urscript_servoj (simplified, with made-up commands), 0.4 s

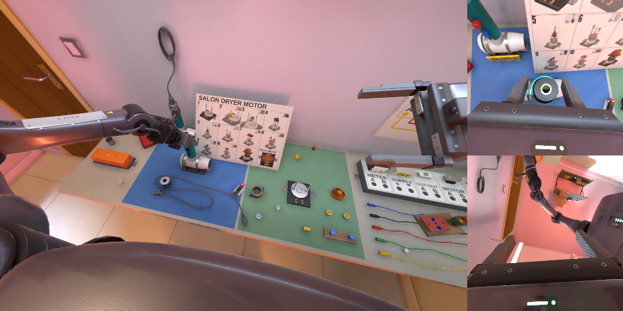R joints 12 74 13 121 -53 59 -131, 382 -164 553, -5 98 -19, -93 -11 -34, 110. L joints 86 68 -110 104 -35 -20 -72, 563 306 189, 54 -9 -84, -16 -99 0, 59. Torso joints 856. Base. Camera 127 15 757, 57 12 -81, 21 -98 0
right: servoj([0.2177, 1.2846, 0.2229, 2.1170, -0.9307, 1.0306, -2.2911])
right: rq_move(0)
left: servoj([1.5050, 1.1906, -1.9235, 1.8137, -0.6164, -0.3421, -1.2577])
left: rq_move(119)
set_torso([0.856])
set_base([0.000, 0.000, 0.0000])

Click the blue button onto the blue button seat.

right: servoj([0.2170, 1.2838, 0.2244, 2.1181, -0.9314, 1.0301, -2.2903])
left: servoj([1.4996, 1.3740, -1.9183, 2.0074, -0.6464, -0.4244, -1.2303])
set_base([0.000, 0.000, -0.0006])
